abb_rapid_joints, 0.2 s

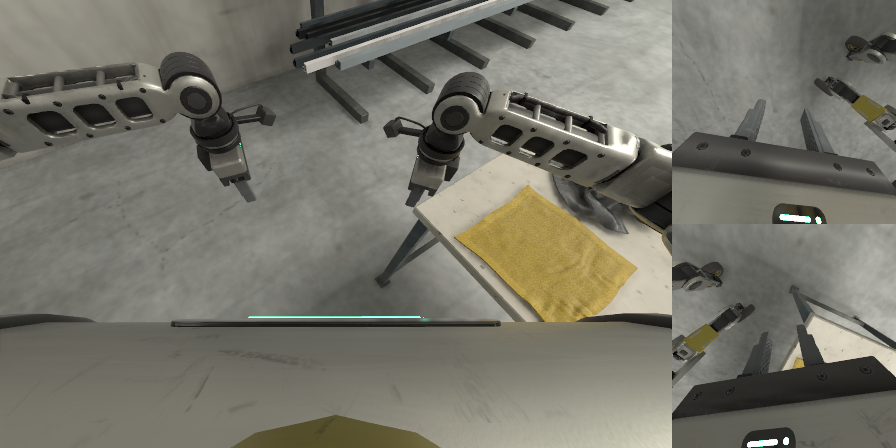R joints 59 45 -71 112 68 -95 -7, 394 -171 933, 0 0 -100, 94 -35 0, 36. L joints 78 49 -90 112 79 -85 -7, 402 189 952, 0 0 -100, -94 -35 0, 50. Torso joints 482. Base. Head 0 62. Camera 104 0 1336, 47 0 -88, 0 -100 0
T_ROB_R: MoveAbsJ [58.6,44.7,-70.5,112.2,68.3,-94.7,-6.6], vmax, fine, tool0;
T_ROB_R: g_MoveTo 35.9;
T_ROB_L: MoveAbsJ [77.6,49.5,-89.6,111.9,79.2,-84.6,-6.7], vmax, fine, tool0;
T_ROB_L: g_MoveTo 50.4;
Set_torso [482.3];
Set_base [0.0,0.0,0.0];
Set_head [-0.1,62.0];

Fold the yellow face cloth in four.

T_ROB_R: MoveAbsJ [58.6,44.9,-70.4,112.1,68.3,-94.7,-6.8], vmax, fine, tool0;
T_ROB_L: MoveAbsJ [77.6,49.4,-89.6,111.9,79.1,-84.7,-6.5], vmax, fine, tool0;
Set_base [0.0,0.1,-6.7];
